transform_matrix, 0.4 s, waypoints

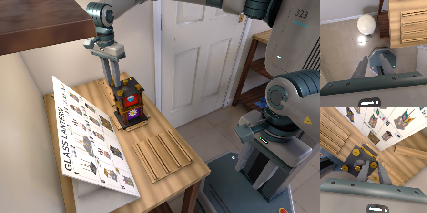R 600 -407 188, 0 1 -100, 55 -83 0, 32. L 407 140 178, 0 0 -100, 6 -100 0, 46. Base. Camera 719 265 630, -33 -67 -66, -90 45 -1
right matrix: 0.834 0.552 0.003 0.600 0.552 -0.834 0.006 -0.407 0.006 -0.004 -1.000 0.188; gripper: 0.032
left matrix: 0.998 0.064 -0.002 0.407 0.064 -0.998 0.004 0.140 -0.002 -0.004 -1.000 0.178; gripper: 0.046
base: 0.000 0.000 0.000

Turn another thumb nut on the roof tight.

right matrix: 0.980 0.200 0.003 0.600 0.200 -0.980 0.006 -0.408 0.005 -0.005 -1.000 0.187; gripper: 0.014
left matrix: 0.998 0.064 -0.002 0.407 0.064 -0.998 0.004 0.140 -0.001 -0.004 -1.000 0.178
